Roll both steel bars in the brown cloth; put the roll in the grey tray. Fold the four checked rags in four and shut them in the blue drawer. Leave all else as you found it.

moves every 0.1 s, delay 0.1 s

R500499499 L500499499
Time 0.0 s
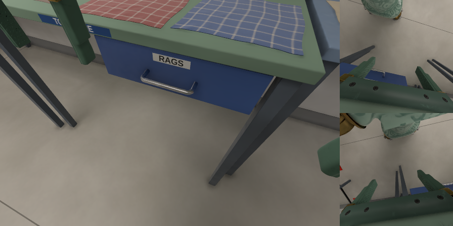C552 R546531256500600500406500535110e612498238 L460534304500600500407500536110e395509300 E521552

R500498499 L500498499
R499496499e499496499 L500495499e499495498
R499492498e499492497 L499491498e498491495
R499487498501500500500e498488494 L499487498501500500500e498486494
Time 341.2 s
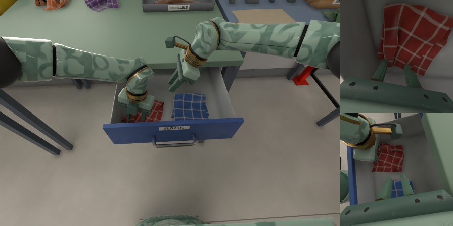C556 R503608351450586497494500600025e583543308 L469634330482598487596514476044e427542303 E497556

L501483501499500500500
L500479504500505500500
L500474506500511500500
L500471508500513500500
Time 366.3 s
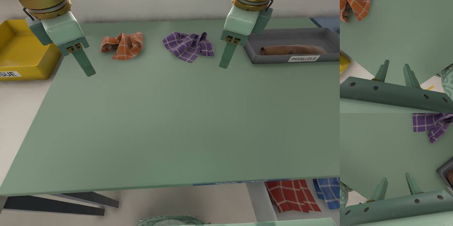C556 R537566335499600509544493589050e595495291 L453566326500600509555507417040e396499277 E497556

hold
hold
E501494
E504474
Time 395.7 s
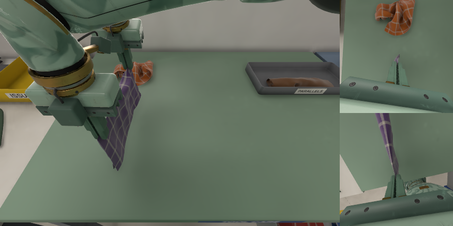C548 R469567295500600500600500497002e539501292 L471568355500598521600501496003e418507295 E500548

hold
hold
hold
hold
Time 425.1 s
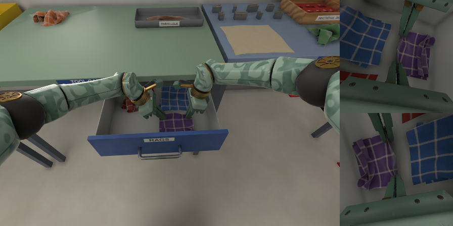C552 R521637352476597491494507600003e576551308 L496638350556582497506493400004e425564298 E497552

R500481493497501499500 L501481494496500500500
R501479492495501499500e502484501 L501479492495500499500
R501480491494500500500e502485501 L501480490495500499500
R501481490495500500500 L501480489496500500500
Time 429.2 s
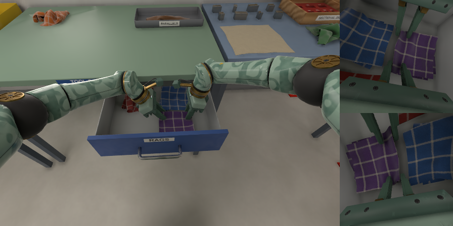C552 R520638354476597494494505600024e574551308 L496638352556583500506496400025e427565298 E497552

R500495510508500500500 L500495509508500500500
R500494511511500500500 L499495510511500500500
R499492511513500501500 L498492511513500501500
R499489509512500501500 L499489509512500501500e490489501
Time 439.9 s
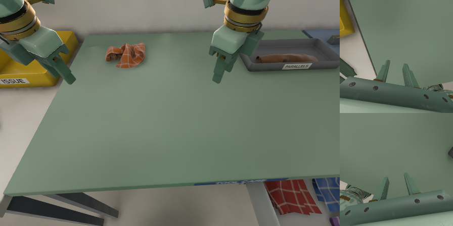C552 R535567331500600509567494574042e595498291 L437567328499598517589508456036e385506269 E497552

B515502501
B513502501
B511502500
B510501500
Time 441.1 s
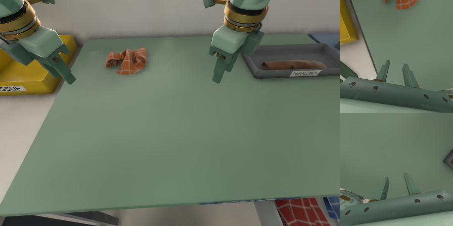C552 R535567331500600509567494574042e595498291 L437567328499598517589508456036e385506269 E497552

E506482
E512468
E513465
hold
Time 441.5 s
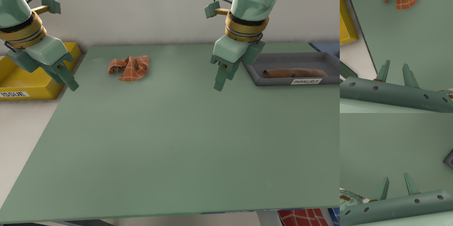C548 R537568330500600509568494573042e596499288 L439568329500598517589508454036e385507271 E498549

hold
hold
hold
hold
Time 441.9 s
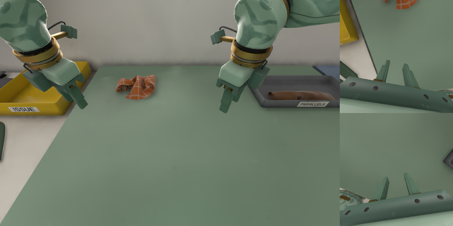C544 R540570328500600509570494571042e598501284 L442570330500598517587508452036e387509273 E500544

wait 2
L503500511501502500500
L506501525503504500500
L509503538504506499500
L511504547505508499500
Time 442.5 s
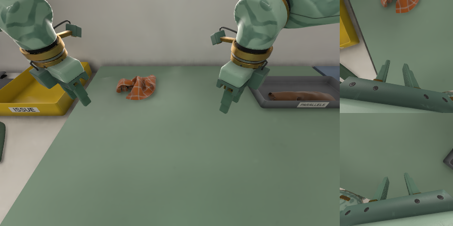C544 R540570328500600509570494571042e598501284 L443570335501598519586509449036e389509276 E500544

L513506550506509499500
L514508549506509499500
L513512544506508498500
L513516538506506498500
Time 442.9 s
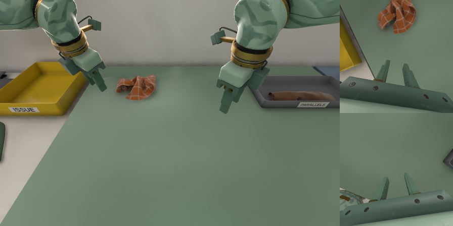C544 R540570328500600509570494571042e598501284 L448573355505597525579512440036e399513286 E500544

L514518534505505498500
L514520532505505499500
L514521532505506499500
L514520531505506498500
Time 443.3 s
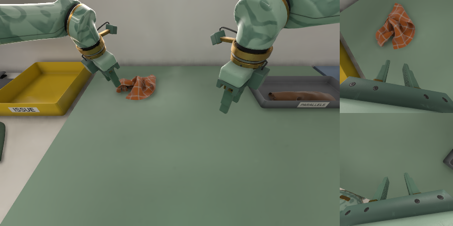C544 R540570328500600509570494571042e598501284 L454581371509595531574514434036e408520295 E500544

L511516525504504498500
L508511517503503499500
L504505508
L501501502
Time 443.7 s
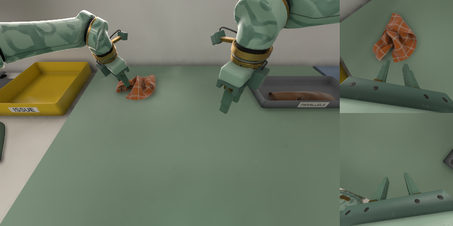C544 R540570328500600509570494571042e598501284 L459588381514593534570515430036e416528300 E500544

hold
hold
L502504502499502497500
L503509505498505495500
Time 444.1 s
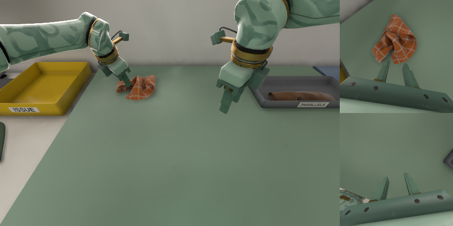C544 R540570328500600509570494571042e598501284 L459588382514593535569516430036e416528300 E500544

L504515507497509492500
L505518508496511491500
L505519507496509492500
L505518507497506494500
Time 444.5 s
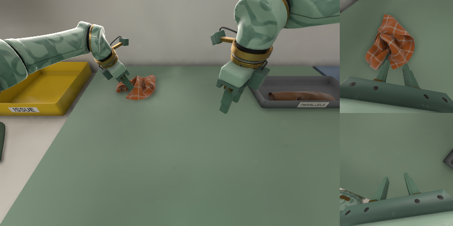C544 R540570328500600509570494571042e598501284 L461595385529592526561504421036e420536302 E500544

L504517505499503497500
L503517504
L502514503
L502511501
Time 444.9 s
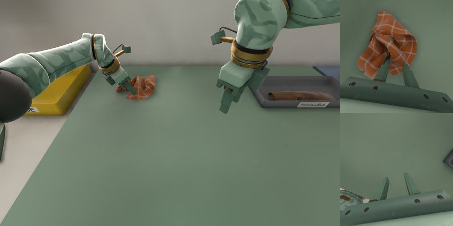C544 R540570328500600509570494571042e598501284 L463603387533591523558500418036e428543304 E500544

L501508500
L500505500
L500503500
L500502500
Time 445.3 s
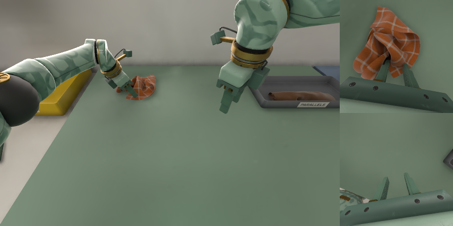C544 R540570328500600509570494571042e598501284 L463606388533591524558500418036e430546304 E500544

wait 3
L500501499
hold
L500501499
hold
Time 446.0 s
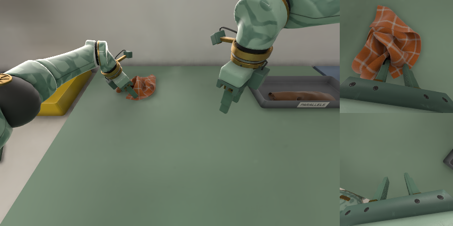C544 R540570328500600509570494571042e598501284 L463607388533591524558500418036e431546304 E500544

hold
L500501500500500500490
L500501500500500500490
L500501499500500500490
L500501499500500500490
L500501500500500500490
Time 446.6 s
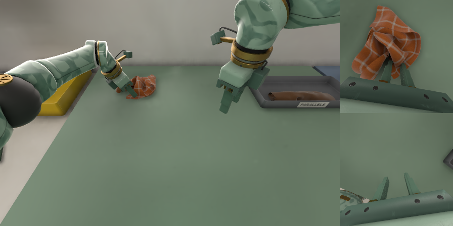C544 R540570328500600509570494571042e598501284 L463607388533591524558500418022e431546304 E500544

L500501500500500500492
L500501499500500500494
hold
L499501500500500500495
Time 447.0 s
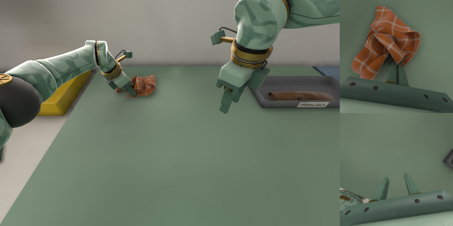C544 R540570328500600509570494571042e598501284 L463607388534591524558500418003e430546304 E500544

hold
hold
hold
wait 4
L499499498
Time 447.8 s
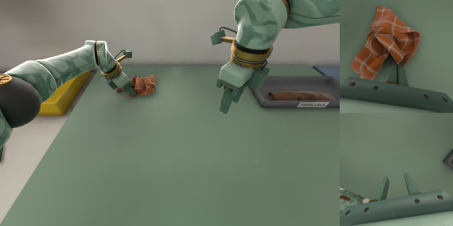C544 R540570328500600509570494571042e598501284 L463607388534591524558500418002e430546304 E500544

L498496496
L497492493
L496490491499500500500
L496490490
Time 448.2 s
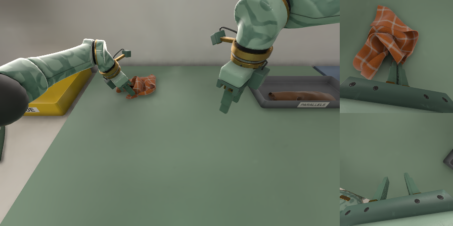C544 R540570328500600509570494571042e598501284 L462605386533591524558500418002e426545304 E500544

L497491489499500501500
L496493484498496502500
L495494478496492504500
L494496471494489505500
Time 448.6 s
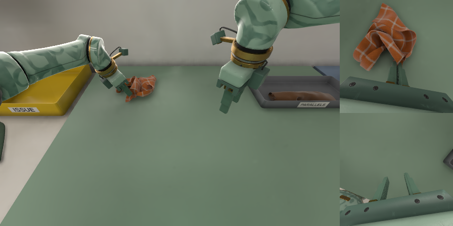C544 R540570328500600509570494571042e598501284 L460602380530592523561500421002e418540302 E500544

L494497467493487506500
L494497465493485506500e483479491
L494497465493485506500e487480492
L495498465493486506500e490484493
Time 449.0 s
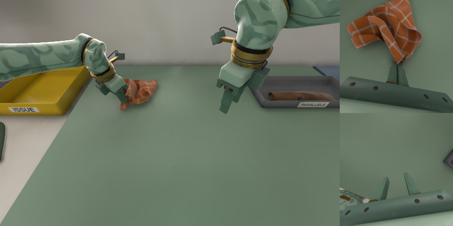C544 R540570328500600509570494571042e598501284 L458601367518596520576499435002e409533298 E500544

L495499465493486506500e492485493
L497499465494487505500
L499499465494488503500
L501500464495489502500
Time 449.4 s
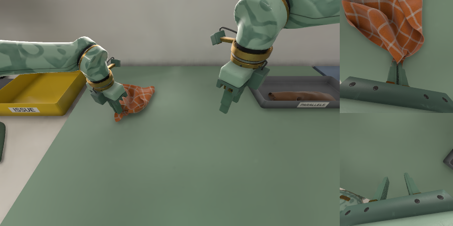C544 R540570328500600509570494571042e598501284 L457600352508599514587500450002e404526294 E500544

L501500465495490502500
L502500465495490502500
L502500465495489501500
L502501465495489501500
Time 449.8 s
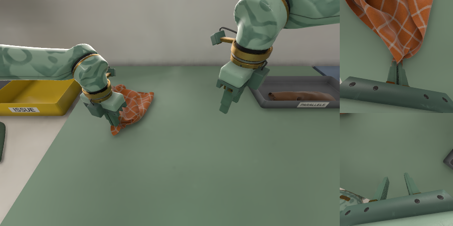C544 R540570328500600509570494571042e598501284 L457601337504600509593500464002e400524291 E500544

L502501467496490502500
L502500473496492502500
L501500481497494501500
L500500490
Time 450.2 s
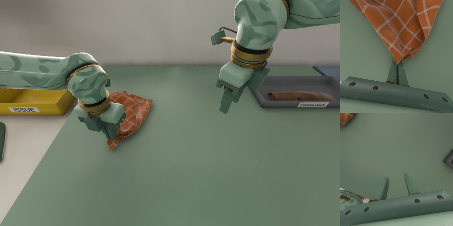C544 R540570328500600509570494571042e598501284 L458601325501600504597500477002e397523289 E500544

hold
hold
hold
hold
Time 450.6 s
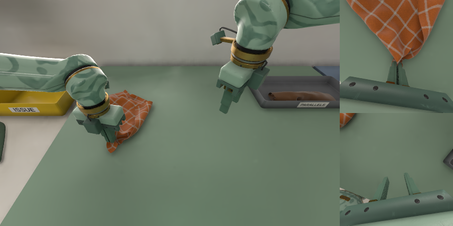C544 R540570328500600509570494571042e598501284 L458601323500600503598500479002e397523289 E500544

hold
hold
R493500501500500500494 L500500493
R486501503500501500500 L500500485499501500500
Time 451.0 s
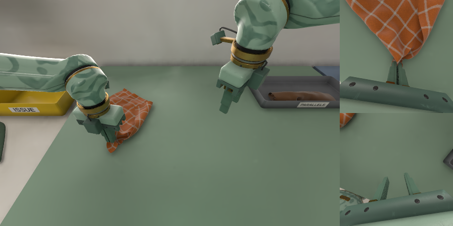C544 R540570328500600509570494571040e598501284 L458601323500600503598500479002e397523289 E500544

R479501506 L500501478499503500500
R474502507500502501500 L500501474499504500500
R471502507 L500501471498504500500
R471501507501501501500 L500501471498503501500
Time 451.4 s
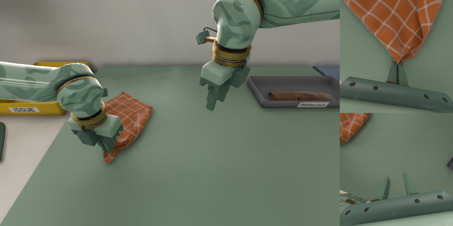C544 R530571331500600508572494569036e591501288 L458601314501600502597500474002e394523287 E500544

R471502507501498501500 L500501472499503501500e497495496
R471502506501494502500 L500501474499502500500
R470502505501491503500 L500501475499502500500
R470501506501490503500 L499501475499502500500
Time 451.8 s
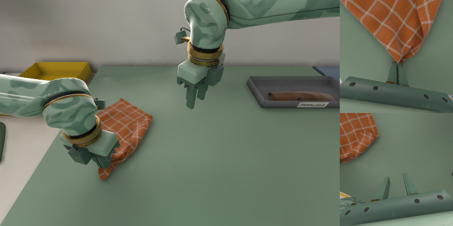C544 R518572334498600509568495573036e580503293 L458602302500600500596500471002e392522285 E500544

R470501506502489503500 L499500475
R471501505502489503500 L500500476500501500500
R477501503501491503500 L500500481
R484501502501494502500 L500500487500501500500
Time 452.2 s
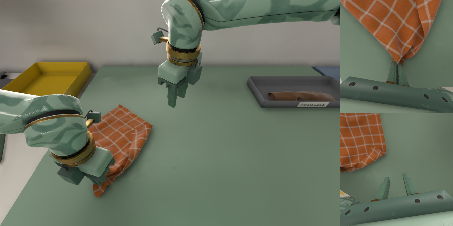C544 R505572337492599510556496582036e572506297 L458602292500600500595500469002e390522283 E500544

R492500501501497501500 L500500493
hold
hold
hold
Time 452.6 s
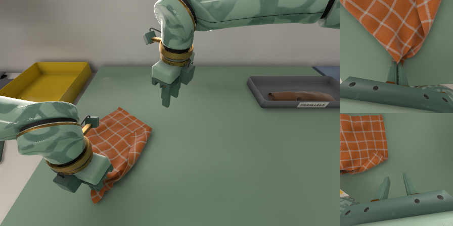C544 R502572337491599510553496585036e569507297 L458602290500600500595500468002e390522283 E500544

R498502500500504500497
R496504501500509500497 L500500499
R493506502500513501500
R492506502501516501500 L500501499
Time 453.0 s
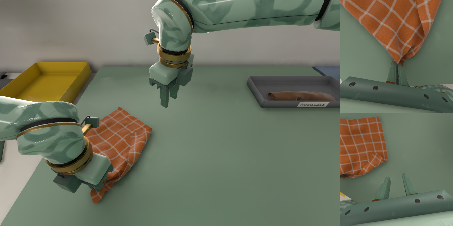C544 R501574338491599511560496580033e568507298 L458603290500600500595500468002e390522283 E500544

R491507502501518501500
R491507502501518501500
R490507502501518501500 L499500499
R491507502501518501500
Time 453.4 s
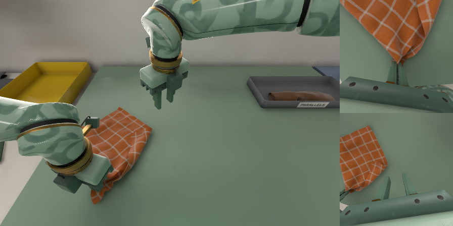C544 R497577339494599514579497561033e564509299 L458603290500600500595500468002e390523283 E500544

R491507502501518501500 L500501499
R491507502501518501500
R491507502501518501500
R491508502501518501500 L499500499
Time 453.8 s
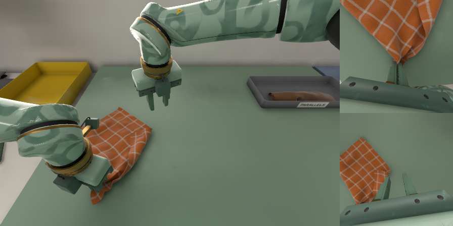C544 R493580340496599516593497538033e558510299 L457603289500600500595500468002e390523283 E500544

R491508502501518501500
R490507502501518501500 L500501499
R491507502501518501500 L500501499
R491507501500517501500
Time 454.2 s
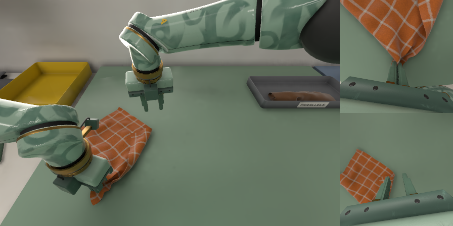C544 R489584341500599517599498511033e552513300 L457604289500600500595500468002e389523283 E500544

R491507501500517501500 L499500499
R492507502501518501500
R492507502501518501500
R492507501501518501500 L500501499
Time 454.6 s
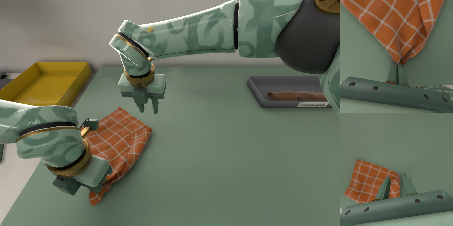C544 R486587342503599516599499485033e546516300 L457604289500600500595500468002e389523283 E500544

R493508501501517501500
R493508501501516500500 L499501499
R492509501501514500500 L499501499
R492510500500511500500 L499501499
